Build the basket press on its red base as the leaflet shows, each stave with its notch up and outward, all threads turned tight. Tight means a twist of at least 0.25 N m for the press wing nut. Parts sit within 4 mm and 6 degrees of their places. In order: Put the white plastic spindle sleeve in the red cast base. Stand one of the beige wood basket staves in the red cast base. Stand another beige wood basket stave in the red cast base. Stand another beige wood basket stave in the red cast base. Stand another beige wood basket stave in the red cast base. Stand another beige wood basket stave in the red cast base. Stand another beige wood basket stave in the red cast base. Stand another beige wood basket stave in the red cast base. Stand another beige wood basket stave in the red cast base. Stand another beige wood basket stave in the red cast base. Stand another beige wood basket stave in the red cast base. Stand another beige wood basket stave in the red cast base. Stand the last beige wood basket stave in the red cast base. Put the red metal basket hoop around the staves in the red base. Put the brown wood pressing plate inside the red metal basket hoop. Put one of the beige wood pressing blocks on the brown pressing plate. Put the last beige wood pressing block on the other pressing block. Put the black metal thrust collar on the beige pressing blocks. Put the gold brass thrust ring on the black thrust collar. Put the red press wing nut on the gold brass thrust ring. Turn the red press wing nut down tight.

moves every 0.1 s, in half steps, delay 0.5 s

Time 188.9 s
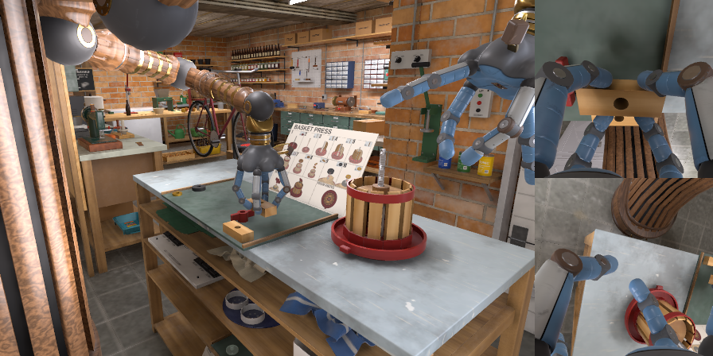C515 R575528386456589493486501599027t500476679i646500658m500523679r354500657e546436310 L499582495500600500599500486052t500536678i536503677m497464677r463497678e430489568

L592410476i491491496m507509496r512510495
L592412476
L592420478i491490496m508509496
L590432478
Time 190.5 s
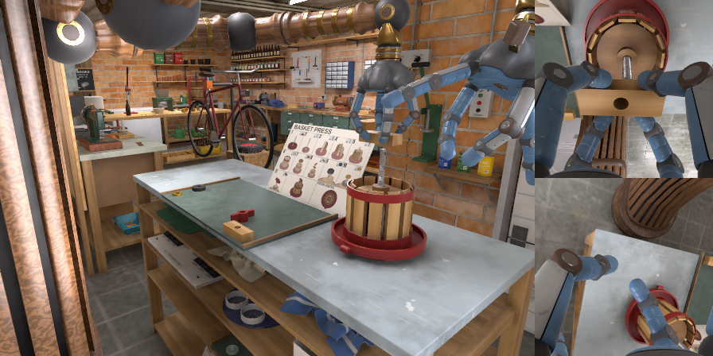C515 R576528385455589493486501599027t500476679i646500658m500523679r354500657e546435310 L575535475499600500599501486053t500536678i536502678m497464677r462498678e481467523

L498512498500492498500
L496514500500492498500
L496516502500494498500
L496518502
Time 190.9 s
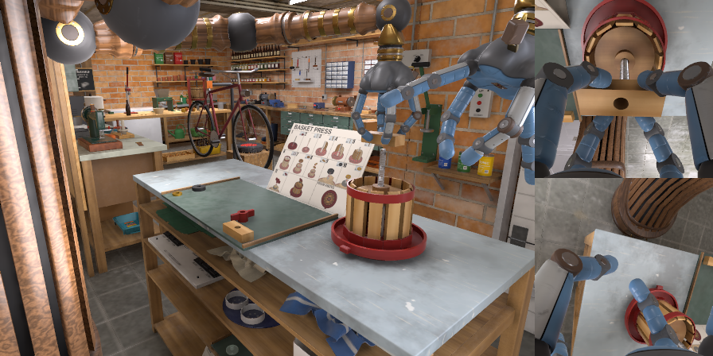C515 R575528386456589493486501599027t500476679i646500658m500523679r354500657e546435310 L575535476500600500599500487053t500536678i536502678m497464677r462498678e481467524

L496528500
L496540500
L496548500
L496552500
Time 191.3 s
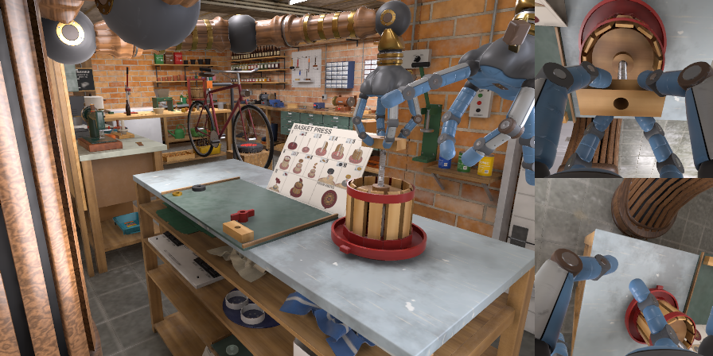C515 R576528385455589493486500599027t500476679i646500658m500523679r354500657e546435310 L575539475501600500600499493053t500536678i536502678m497464677r462498678e481469524

L496554500500500500500
L496554500
L496546502
L496536500
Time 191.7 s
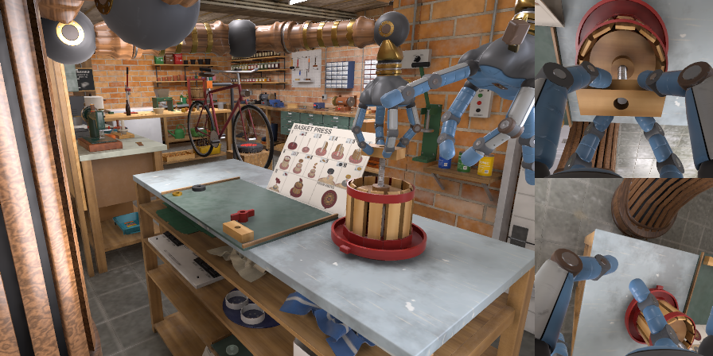C515 R575528385456589493486501599027t500476679i646500658m500523679r354500657e546435310 L575546475501600500600499493053t500536678i536502678m497464677r462498678e481473524

L496522500
L496510500
hold
hold
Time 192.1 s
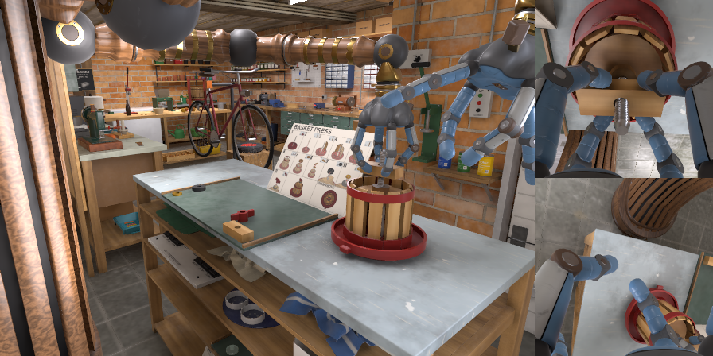C515 R575528386456589493486501599027t500476679i646500658m500523679r354500657e546435310 L575560475501600500600499493053t500536678i536502678m497464677r462498678e481479523

Lt499494498i493493497m507507497r510507496
Lt500498499i498497499m503502499r503503499
Lt500501500i501500500m500499500r499500500
Lt500501500i501500500m500499500r499500500
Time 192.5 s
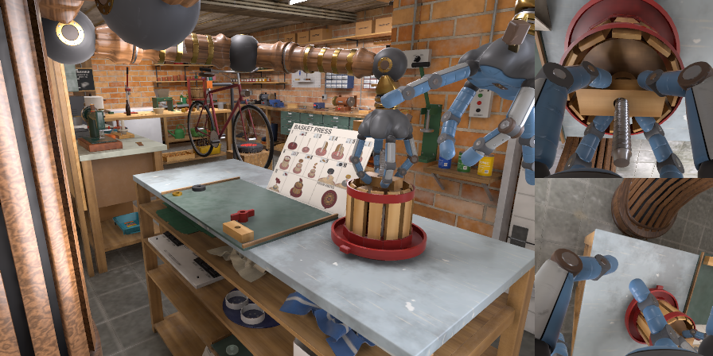C515 R575528386456589493486501599027t500476679i646500658m500523679r354500657e546435310 L575563475501600500600499493053t500536678i536502678m497464677r462498678e481481523

Lt500502500i502499500m500498500r498501500
Lt500503500i503499500m501497500r498501500
Lt500507500i507498500m501493500r494502500
Lt500510500i510498501m502491501r491503500
Lt500507500i508498501m502493501r493502500
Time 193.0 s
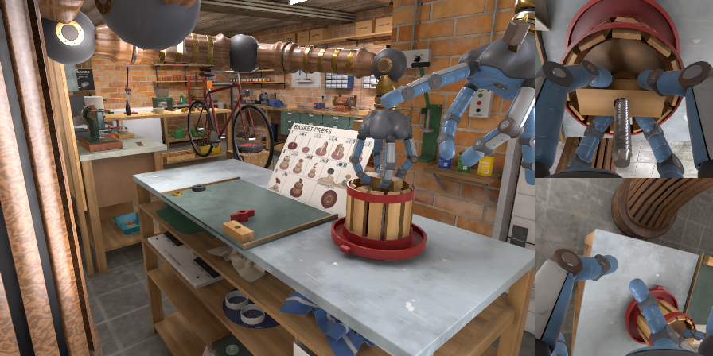C515 R575528386456589493486501599027t500476679i646500658m500523679r354500657e546435310 L575563475501600500600499493055t500538678i537503678m497463677r461496678e481481523

hold
Lm501498501
Lr500501500
L496490502m501499500
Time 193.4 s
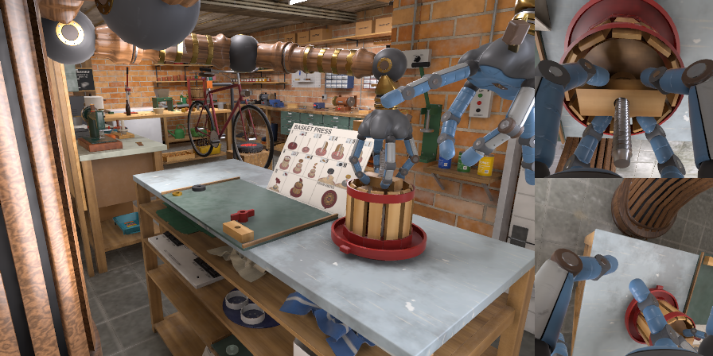C515 R575528386455589493486501599027t500476679i646500658m500523679r354500657e546435310 L575563475501600500600499493068t500544678i543502678m498457678r456498678e481481523

L496456502e506486494
L496416500e502468498
L496386500
L492376500t500501500i501499500m500499500r499500500
L476388502500502502500
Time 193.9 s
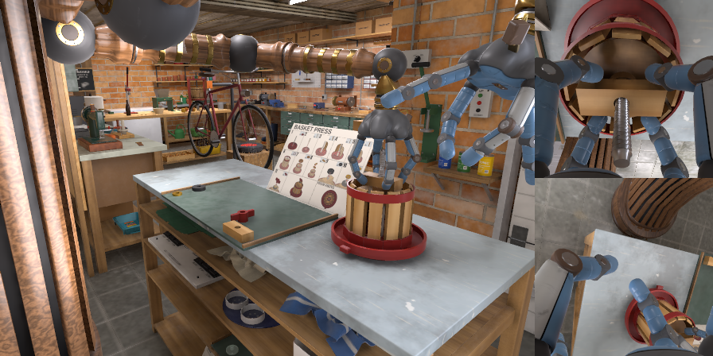C515 R576528386455589493486501599027t500476679i646500658m500523679r354500657e546435310 L575562475501600500600499493076t500548678i547501679m500453679r452500678e481481523

L456412504
L426446508500502502500i501500500
L400472512
L380494516500502502500
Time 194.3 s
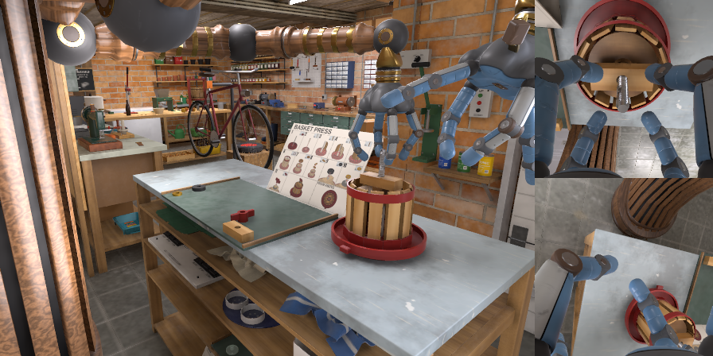C515 R575528385455589493486501599027t500476679i646500658m500523679r354500657e546436310 L575540475502600500600498493076t500548678i547500679m500452679r452500678e481470525

L368504514
L364510512498502502500e432516572
L366512512
L372518512498502504500
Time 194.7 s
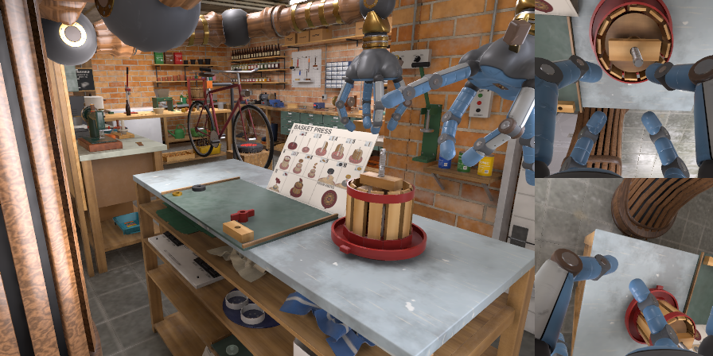C515 R576528386455589493486500599027t500476679i646500658m500523679r354500657e546436310 L557527477502600500600498491077t500549678i549500679m500452679r451500678e472462536

L378528512
L388544512500502504500
L398560510
L410578508
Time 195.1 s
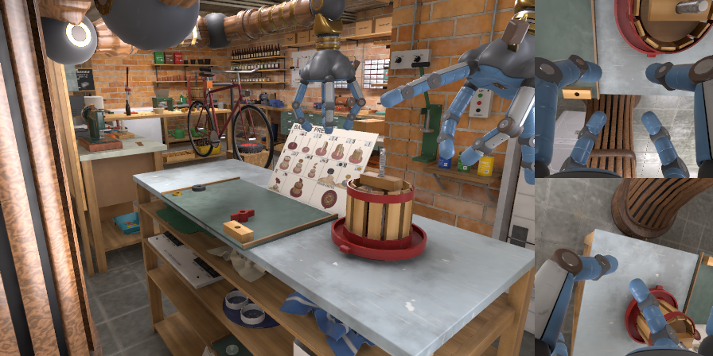C515 R575528386455589493486500599027t500476679i646500658m500523679r354500657e546435310 L532529480503600500599497490077t500549678i549500679m500452679r451500678e455463553

L422592508498502504500
L430604508
L436612506500502502500
L440614504e468574510
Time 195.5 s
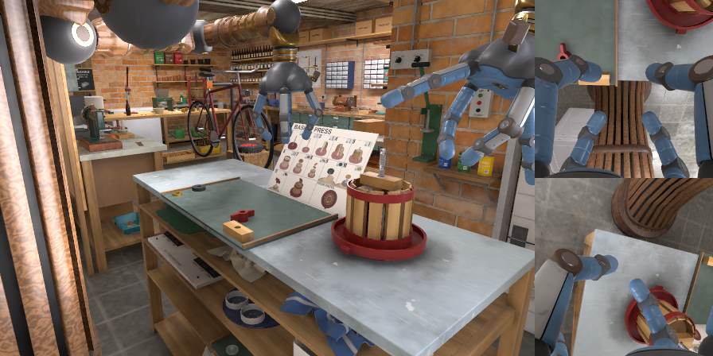C515 R575528385455589493486500599027t500476679i646500658m500523679r354500657e546436310 L505540482502600500599498489077t500549678i549500679m500452679r451500678e441467563

L442612504500502500500
L444604504
L450592504
L462570504
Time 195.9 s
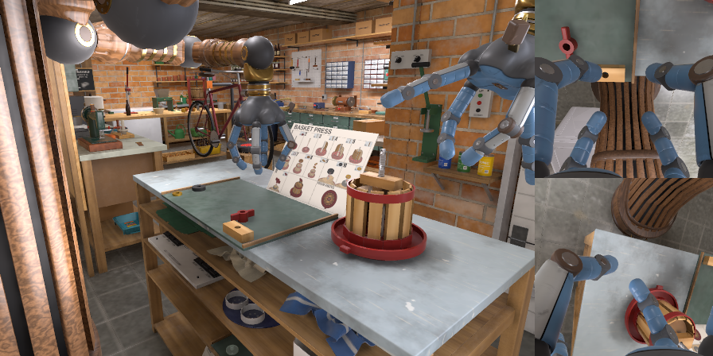C515 R575528386456589493486500599027t500476679i646500658m500523679r354500657e546436310 L491564484500600500599500487077t500549678i549500679m500452679r451500678e432479568

L474548504500502500500
L486524500
hold
hold
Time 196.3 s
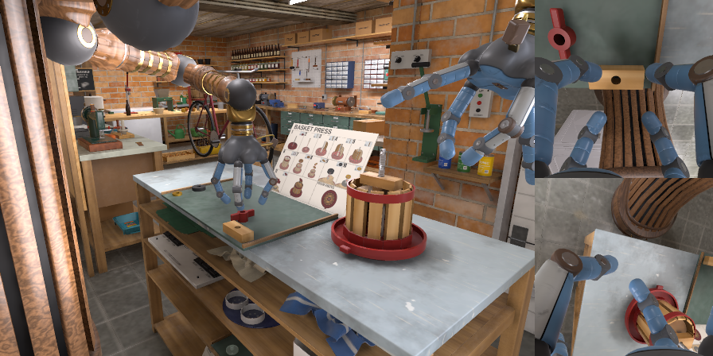C515 R575528386456589493486501599027t500476679i646500658m500523679r354500657e546436310 L481585485500600500599500487077t500549678i549500679m500452679r451500678e424494570

hold
hold
L498514502
L498530502
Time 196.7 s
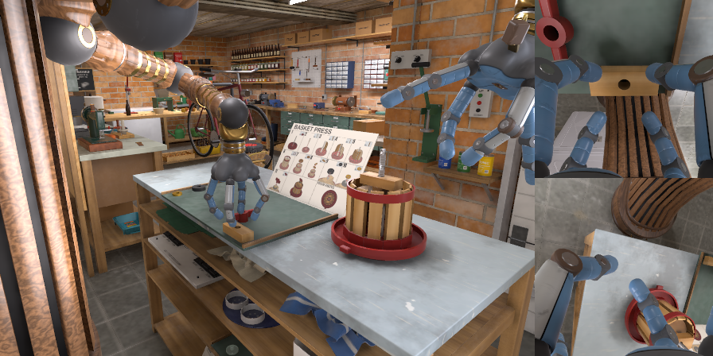C515 R576528385455589493486500599027t500476679i646500658m500523679r354500657e546436310 L478591485500600500599500486077t500549678i549500679m500452679r451500678e422497570

L496542500
L496544500500498498500
L498532500
L498518500t500498500i498500500m500502500r502500500
Lt500496500i496500500m500504500r504500500
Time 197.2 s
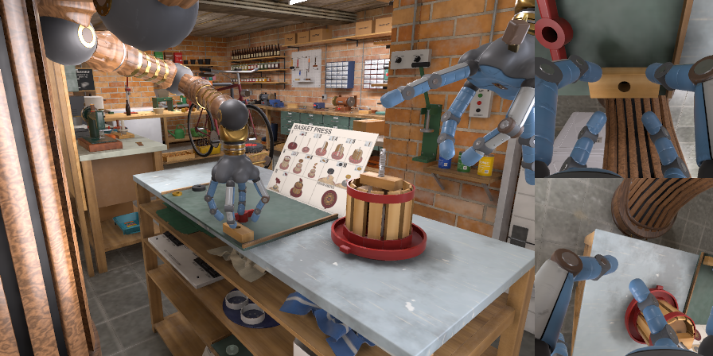C515 R575528385456589493486501599027t500476679i646500658m500523679r354500657e546436310 L478594485500600500599500486077t500549678i549500679m500452679r451500678e422499569

L496502500
Lt500496500i496500500m500504500r504500500
Lt500496500i496500500m500504500r504500500
Li496500500m500504500r504500500
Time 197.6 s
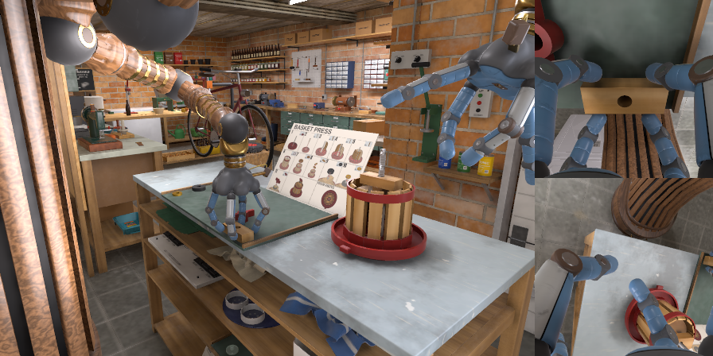C515 R575528386456589493486501599027t500476679i646500658m500523679r354500657e546436310 L478602485500600500599500487077t500549678i549500679m500452679r451500678e421503568

Lt500496500i496500500m500504500r504500500
Lt500496500i496500500m500504500r504500500
Li496500500m500504500r504500500
Lt500499500i498500500m500502500r501500500
Lt500496498i493500497m500507497r507500497
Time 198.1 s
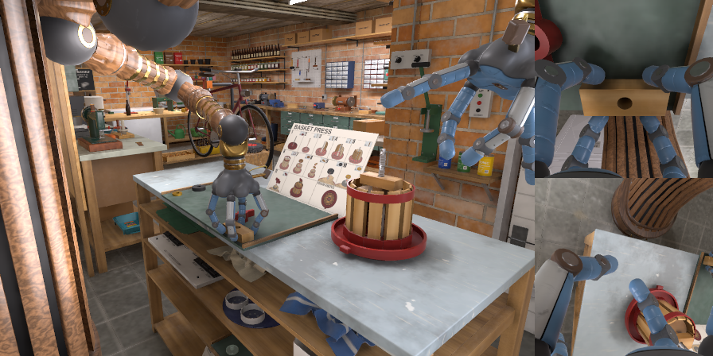C515 R575528386456589493486501599027t500476679i646500658m500523679r354500657e546436310 L478602485501600500599499487064t500542678i542500679m500458679r458500678e421504568

Lt500492497i488499495m501513495r512501495
L498492500t500491496i486499494m501514494r514501494
L500462498500502500500r512502496
L510432498500506500500i490496496m503510496r510504496
L544418496500522500500i491495497m505509497r509506497
L578418492500538500500
L598420490500546502500i491494497r509507497
